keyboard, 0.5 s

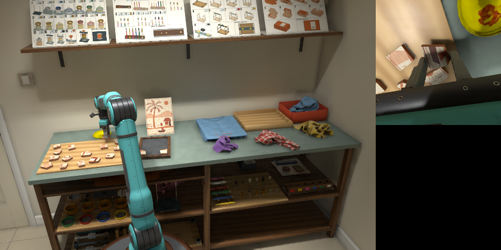R -543 849 1726, 0 100 0, 0 0 100, 45. Base. Camera 905, -1 42 91, 100 3 0

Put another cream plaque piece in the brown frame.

> d102 r8 s55 q1 x6
